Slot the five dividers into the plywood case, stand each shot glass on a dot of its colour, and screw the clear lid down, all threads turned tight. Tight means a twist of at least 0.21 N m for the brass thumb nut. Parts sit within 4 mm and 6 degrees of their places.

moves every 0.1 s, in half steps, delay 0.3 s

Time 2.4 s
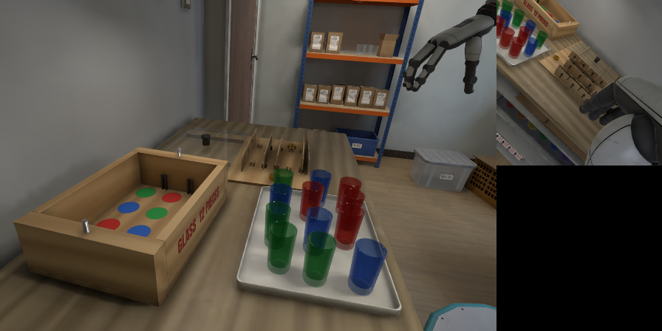C525 R645533467501600500400501498136t521485675i530648677m506649678r482650673l460647646e721447382

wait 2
Ri501500500m501500500r500485502l500497502
Ri503500500m502500500r501441491l502469509
Ri503500500m503500500r502417458l509424494
Rr503430425l510414454
Rr502469435l506446436
Rl501487452
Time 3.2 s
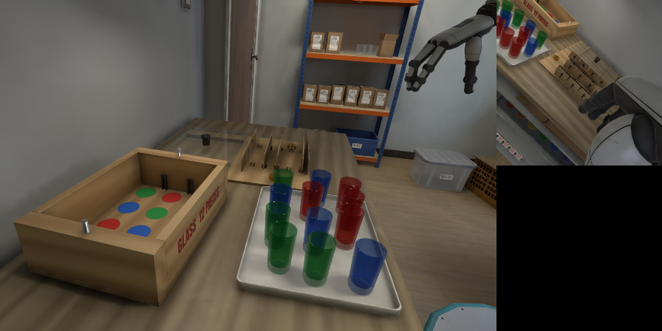C525 R645533467501600500400501498136t521485675i532648677m507649678r483607670l462626654e721447382

Rr501500491l499502479
Ri501498501r501500497l501502491
R492502507t500506501i501491501m500494500
R482508520500502500500t500511502i500486501m500488500
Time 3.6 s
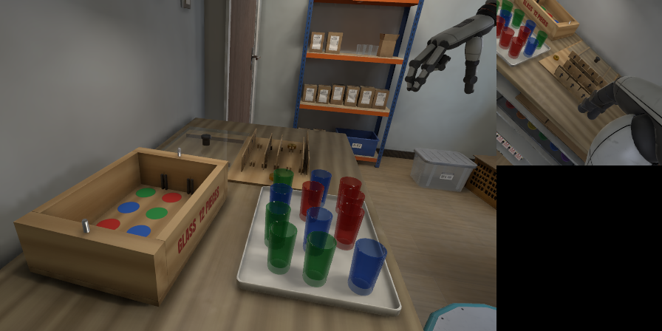C525 R645533467501600500400501498136t521484675i533648677m509649678r485557596l469555591e721447381

R466516540501504502500t500512501i500488500m500488500
R449522560502506504500t500513500i500490499m500488500
R439528572502506504500t500510500i500489500m500488500
R433530579502506504500t500511500i500488500m500488500
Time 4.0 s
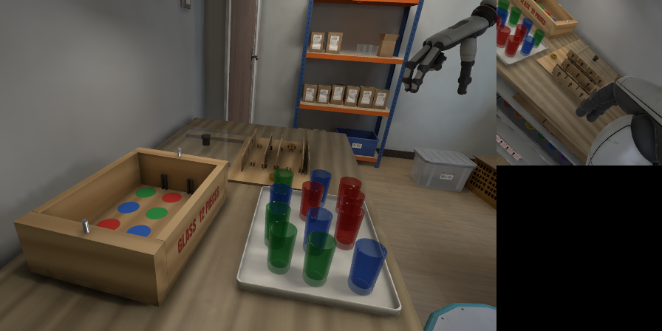C525 R642534470501600500400501499124t522493677i533636678m509640678r486557594l470556585e720447384

R433530579502508504500t500512500i500487500m500488500
R433528579502508506500t500510500i500488500m500488500
R433528579503508507500t500510500i500488500m500488500
R431530580502508506500t500510500i500488500m500488500
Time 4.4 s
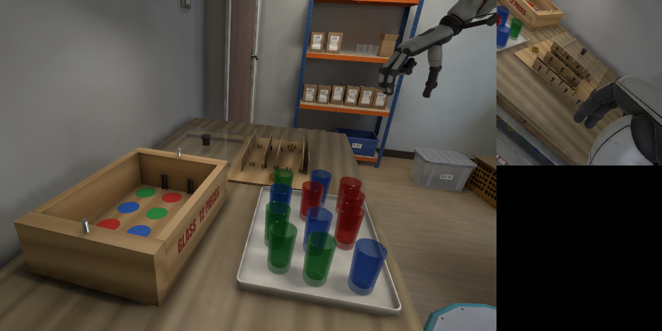C525 R630540484500600500400500503099t522505677i533624678m509627678r486557594l470556585e711450400

R431530580504508505500t500510500i500488500m500488500
R433528579505508507500t500510500i500488500m500488500
R433528579505508507500t500510500i500488500m500488500
R435528578502508506500t500510500i500488500m500488500
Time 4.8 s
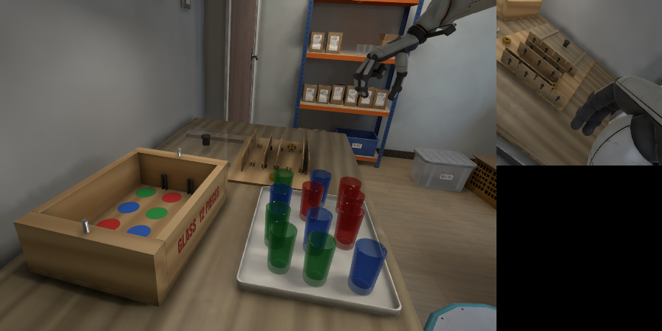C525 R615547502498600499400498509070t522518677i534608678m509612678r486557594l470556585e700459418

R437526573502508506500t500511500i500487500m500488500
R443522566505506507500t500511500i500489500m500488500
R458516550504504505500t500512500i500494500m500489500
R473508530504504505500t500512500i500497500m500494500
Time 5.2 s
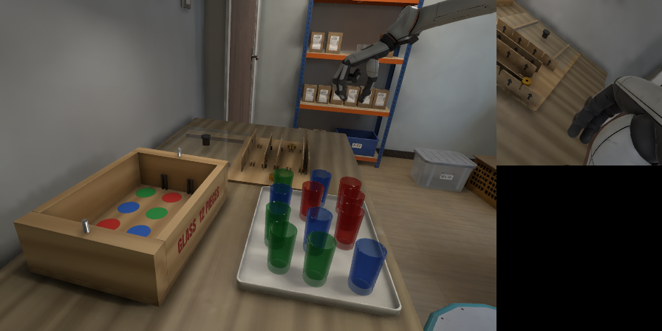C525 R598554522495600499401495515038t522532677i534590678m509594678r486557594l470556585e689473433

R487502516t500501499i500498499m500499499
Rt501510497i499493498m500494498r500501498l500500498
Rt500503500i500499500m500499500r499500500l500499500
Ri500502501
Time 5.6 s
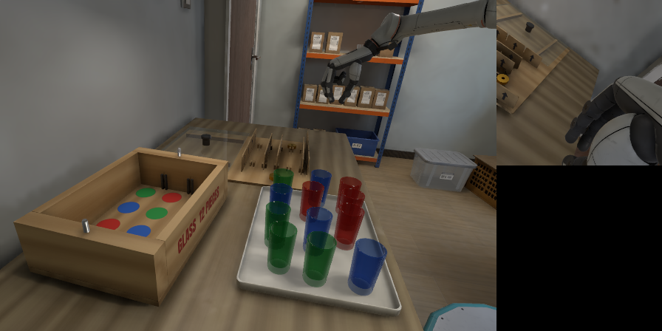C525 R589558531493600501402493517014t522547677i534582678m509582678r486557594l470556585e682487442

Rt499501501r500500501l500500501
Rt500507498i499497499m500496499r500501499l501501499
Rt500501500i500501500m501500500r500501500l501500500
R503496497i500501500m500501500
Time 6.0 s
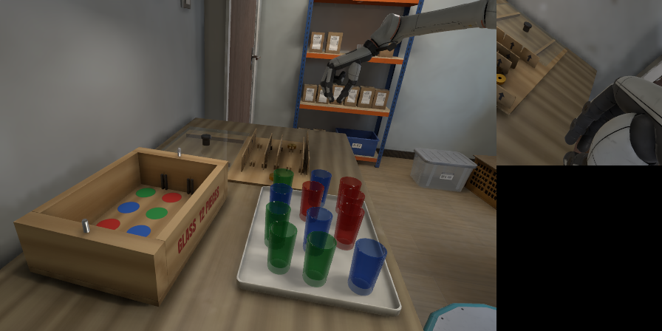C525 R589558532492600502402492518008t522550676i533580678m509580678r486557593l470555584e682487442

R503494497r500500501
hold
hold
hold
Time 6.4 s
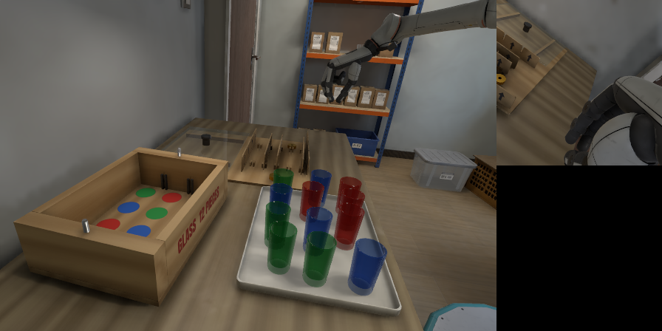C525 R589558532492600502402492518007t522552676i533581678m509581678r486557594l470555584e682486442

B502502500
B508506500
B517511500
B526516500
B533521501
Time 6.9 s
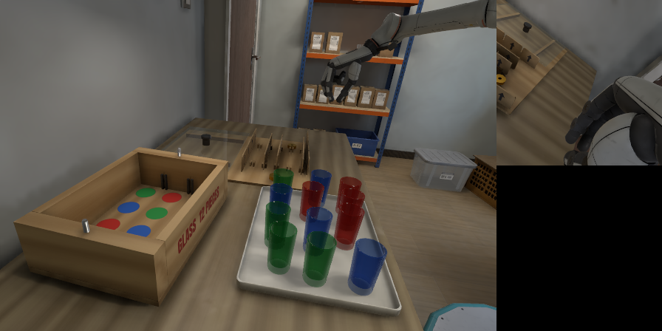C525 R589558532492600502402492518008t522552677i533581678m509581678r486557594l470555585e682486442

B540526501
B546530500
B550533500
B553535501
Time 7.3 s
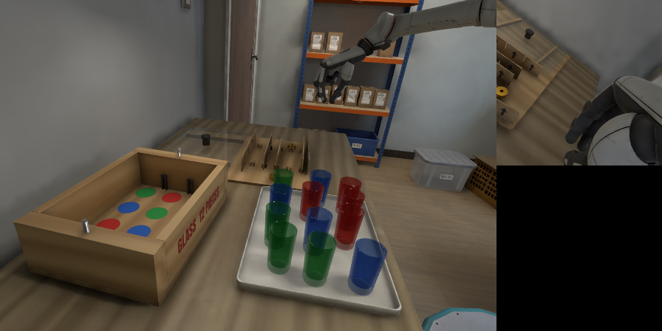C525 R579557525492600502402492518008t522552677i533581678m509581678r486557594l470555585e672486435

B555536501
B557538501
B555537501
B553535501
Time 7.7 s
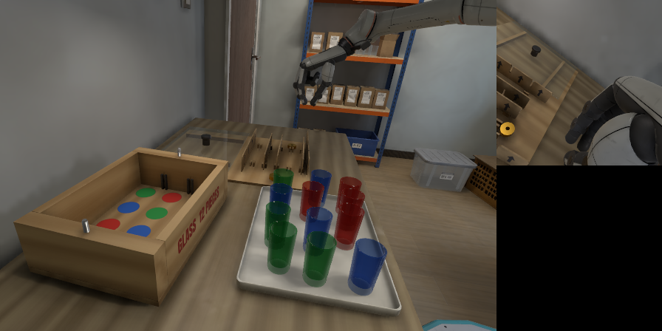C525 R557558509492600502402492517008t522552677i533581678m509581678r486557594l470555585e651486420

B551533501
B547531500
B542527500
B536523501
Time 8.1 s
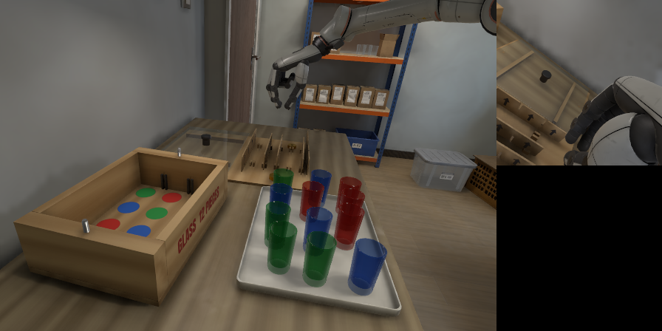C525 R536558494492600502402492517008t522552677i533581678m509581678r486557594l470555585e626486403

B528518501
B520514500
B512508500
hold
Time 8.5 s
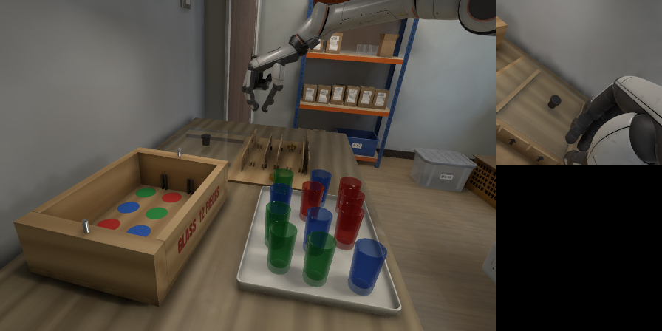C525 R514558479493600502402492517008t522552677i533581678m509581678r486557594l470555585e608486391

R502498499498500501500
hold
hold
hold
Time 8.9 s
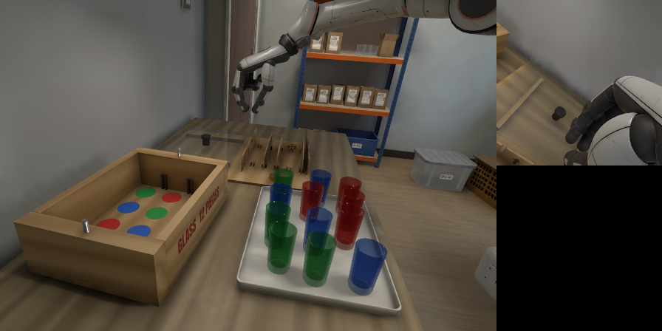C525 R508558475493600502402492517008t522552677i533581678m509581678r486557594l470555585e602486387

hold
hold
R506520498
R507544497
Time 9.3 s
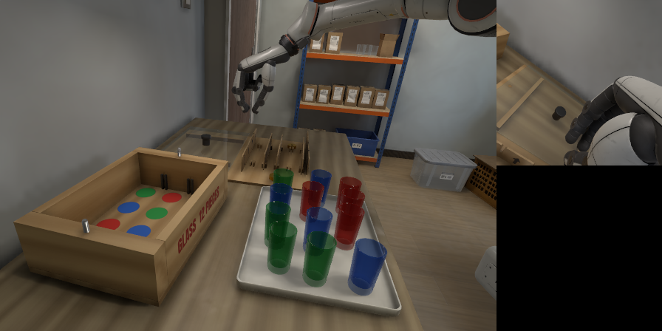C525 R508558475492600501402492517008t522552677i533581678m509581678r486557594l470555585e602487387

R509568496
R509576496
R509568496
R506552498
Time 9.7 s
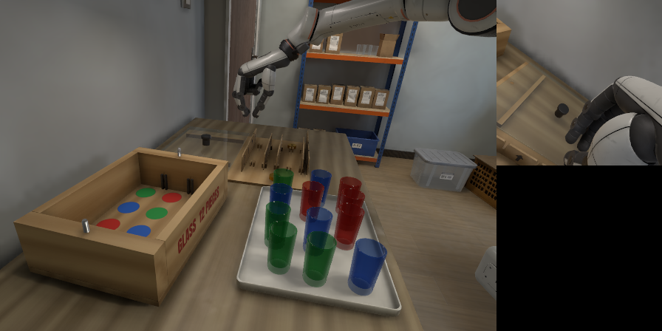C525 R509563475492600501402492517008t522552677i533581678m509581678r486557594l470555585e602487387

R503540497
R501534497
R501518497
hold
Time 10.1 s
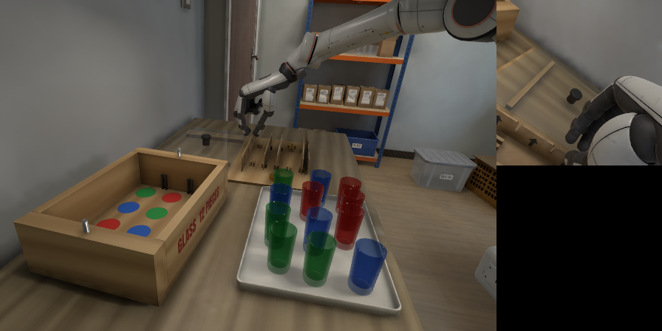C525 R510578475492600501402492517008t522552677i533581678m509581678r486557594l470555585e602489389

hold
hold
R502498499
Rt500505500i500495500m500496500
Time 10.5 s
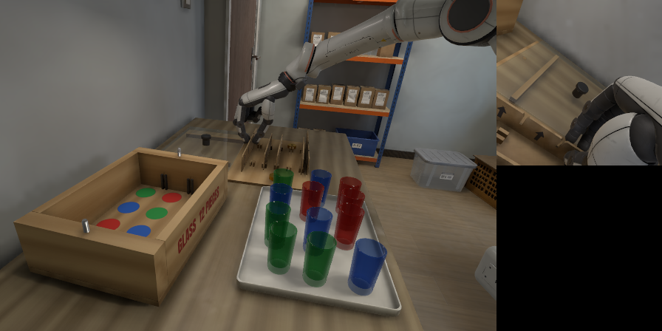C525 R510583475492600501402492517008t522552677i533581678m509581678r486557594l470555585e601491389

hold
Rt500505500i500495500m500495500
Rt499500500i500495500m500495500
Rt500504498i500498499m500499499
Rt501510497i499496498m500498498r500500497l500501497
Rt502517494i499495497m500497497r500500496l501500496
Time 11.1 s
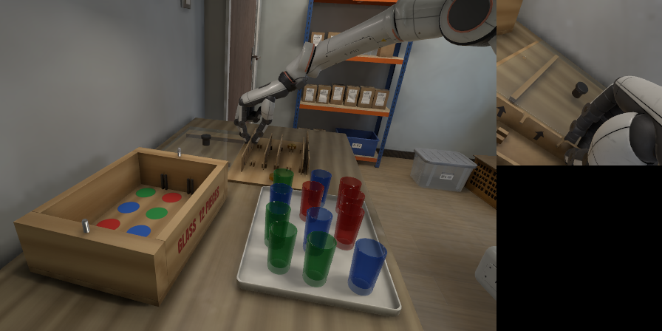C525 R510583475492600501402492517001t522555677i533577678m509577678r486557594l470555585e601491389

Rm500494497r500500496l501501496
R501484497t501514495i498493497r500500496l501501496
R501460497r500500496
R501430497r500501496l500501497
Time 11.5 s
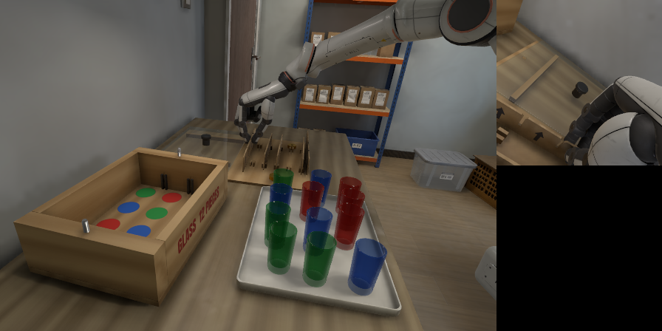C525 R510583475492600501402492517000t522556676i534576678m509577677r486557592l470556583e601491389

R503408497r500501496l500501497
R497400488
R485404474r500501496l500501497
R469422450500498500500
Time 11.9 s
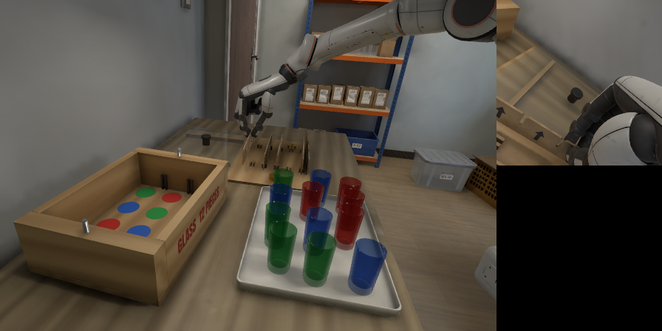C525 R510575475492600501402492517000t522557676i533576678m509577677r486557586l470557578e602488388

R459444430r499501497l500501497
R450466417499496498500
R448482413m499493497r499502498
R446492412500496500500
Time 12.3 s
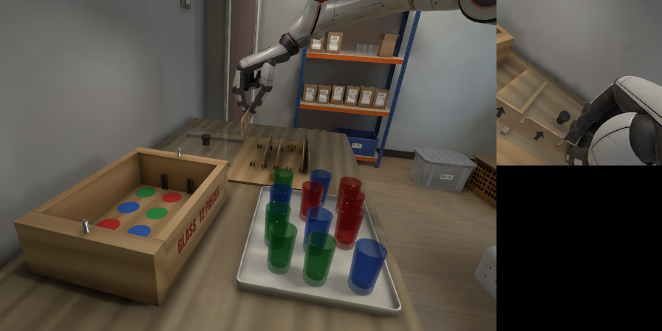C525 R508557471492600501402492517000t522557676i533576678m509577677r486558582l469558575e603481382

R445496410498496501500
R447496409498496501500
R448496411500496500500
R447496409500496500500
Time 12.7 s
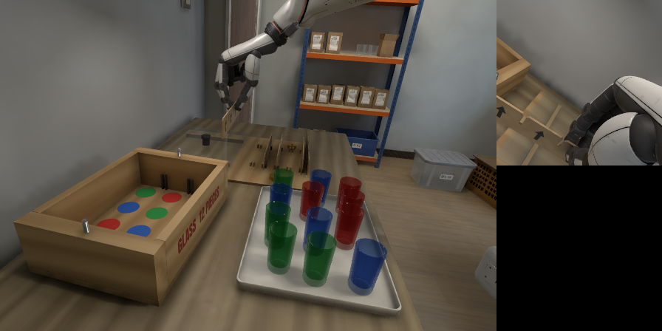C525 R496551453493600501401493515000t522557676i533576678m509577677r486560580l469559572e600474373

R447498409500496500500
R445498410499496503500
R446496414499496503500
R448494411500496500500
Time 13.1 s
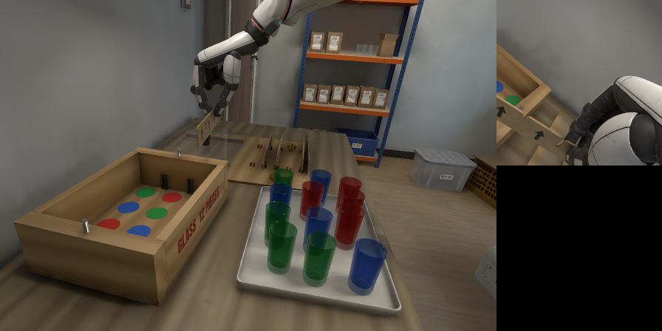C525 R482551431493600501401493511000t522557676i533576678m509577677r485560580l469559572e597471365

R447496409500496500500
R445496410501496502500
R446498412501496502500
R448496413
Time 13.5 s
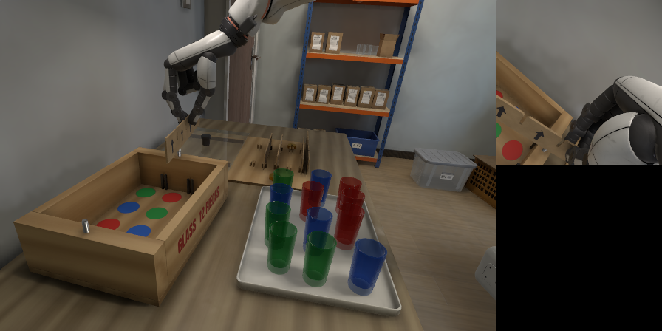C525 R470551412493600500401493509000t522557676i533576678m509577677r485560580l469559572e592470357

R448496411498496501500
R455506425
R469522450
R486522475
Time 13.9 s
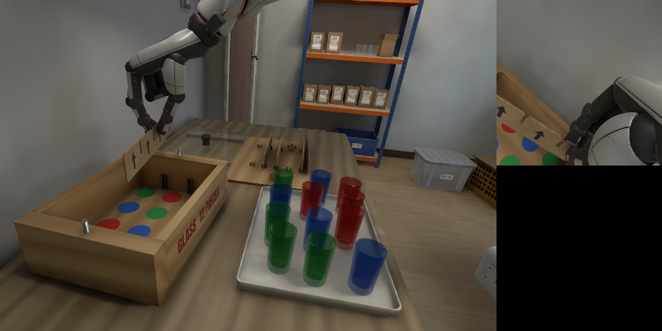C525 R459550395493600501400493506000t522557676i533576678m509577677r485560580l469559572e587471351

R496510491
hold
hold
hold
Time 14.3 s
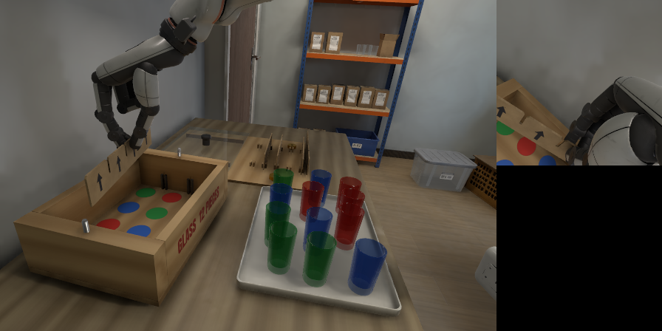C525 R450554381493600500400493505000t522557676i533576678m509577677r485560580l469559572e583474347

hold
hold
R503498501
hold
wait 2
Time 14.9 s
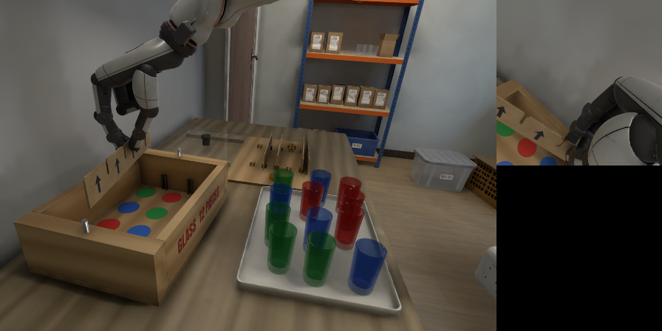C525 R449554381493600500400493505000t522557676i533576678m509577677r485560580l469559572e583474347

R504512499501500502500
R506526498
R506534498
R502534499501502502500
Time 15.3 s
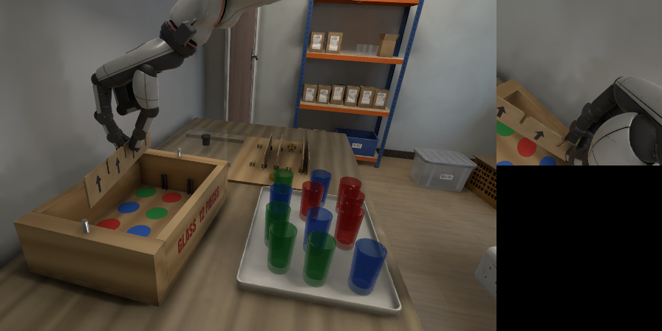C525 R449554381492600500400492505000t522557676i533576678m509577677r485560580l469559572e583474348

R504534499501512502500
R506530500500520500500
R508526499500524500500
R507524497502524499500
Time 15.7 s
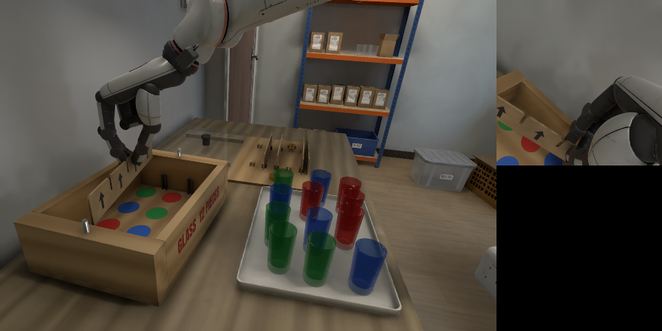C525 R450563381492600500401492507000t522557676i533576678m509577677r485560580l469559572e582474348

R506518498502516499500
R502512499
R502508499500502500500
hold
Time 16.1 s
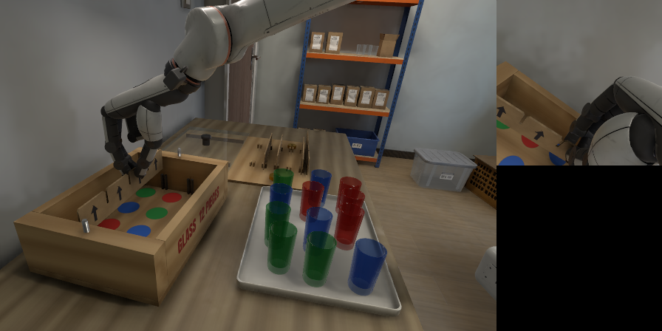C525 R451569381492600502403492523000t522557676i533576678m509577677r485560580l469559572e582473345

Rt502513496r500501499
hold
hold
R502500499
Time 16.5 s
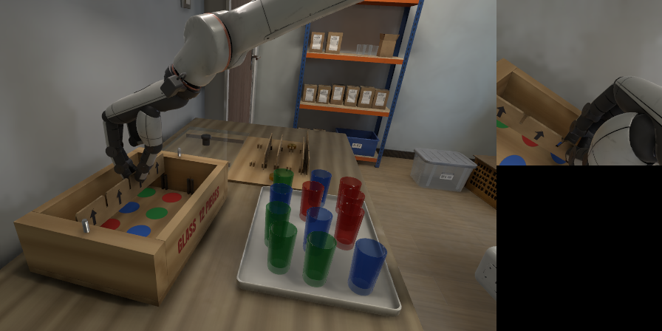C525 R451570381492600502404492525000t522557676i533576678m509577677r486561579l469559572e582474345

R502506499
R504508499
R504508499
hold
hold
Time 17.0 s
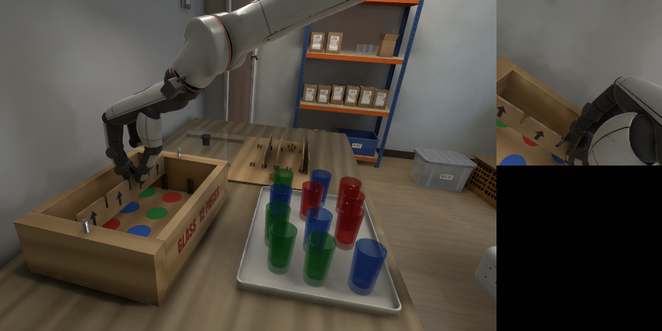C525 R451571381492600502403492525000t522557676i533576678m509577677r486561579l469559572e582474345

hold
R500508500
R500522500
R502528499
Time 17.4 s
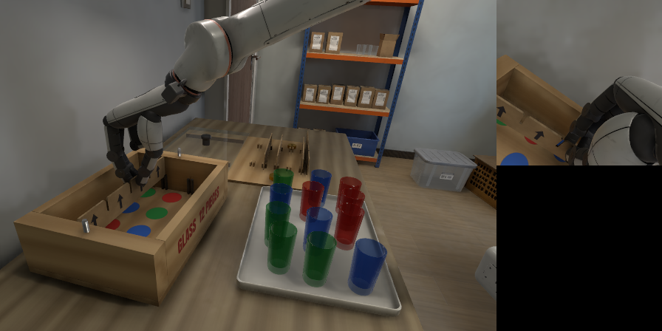C525 R451572380492600502403492525000t522557676i533576678m509577677r486561579l469559572e582474345

R502526499
R502526499
R504524499501502502500
R504512499
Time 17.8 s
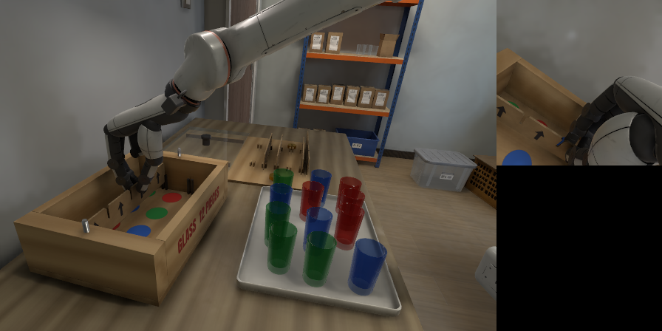C525 R451577380492600502403492525000t522557676i533576678m509577677r486561579l469559572e580475345

hold
hold
Rt502510497i499495499m499495498
Rt501503499i500498499m500498499
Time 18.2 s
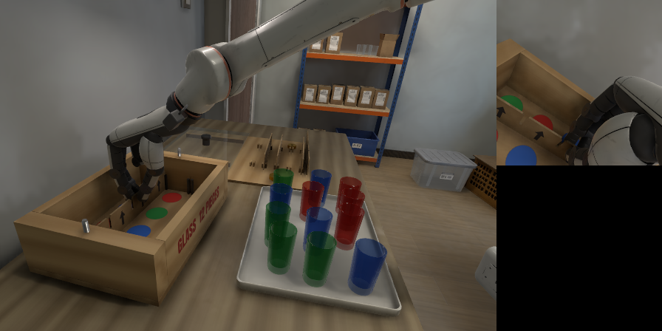C525 R451582380491600502404491526000t522557676i533576678m509577677r486561579l469559572e579477345

Rt500499500i500501500m500501500
Rt500499500
Rt500499500i500502500m500502500
Rt500498500i500502500m500502500
Rm500502500
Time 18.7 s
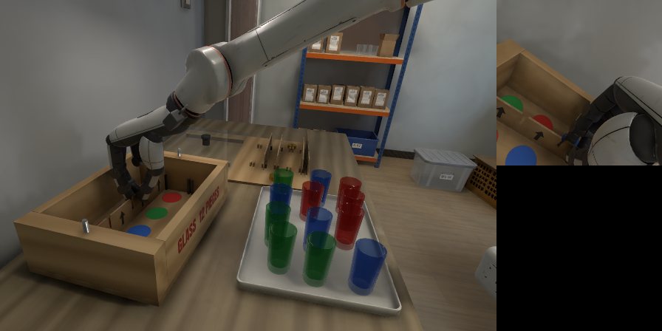C525 R451581380491600502404491526000t522556677i534577678m509577678r486561579l469559572e579476345

Ri500502500r500499502l500499502
R502494499t500499500m500501500
R502472499t500499500r500497509l501497507
R502446499t500499500r500498506l501498505
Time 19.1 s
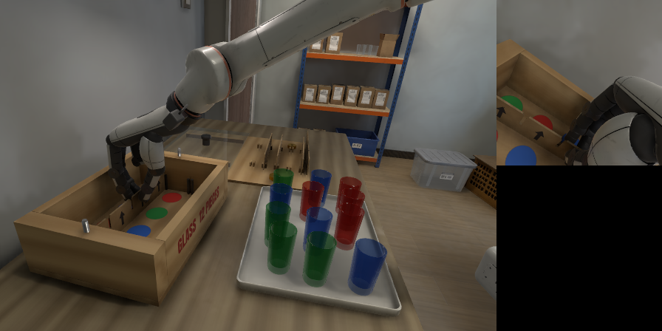C525 R451581380491600502404491526005t522554677i534579678m509580678r486561579l469559572e579476345

R503418501l502497505
R509406507r500500503l501498504
R532422532499498498500
R558454559r500500503
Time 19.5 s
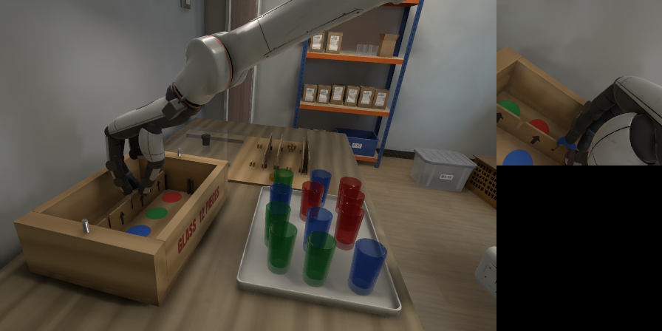C525 R451576380491600502404491526007t521552677i534581678m509581678r486558587l469556578e581475345

R573482575r500500503l500501502
R577494579500498500500r500500503
R576500577r500500503
R577502579499498498500l501501501
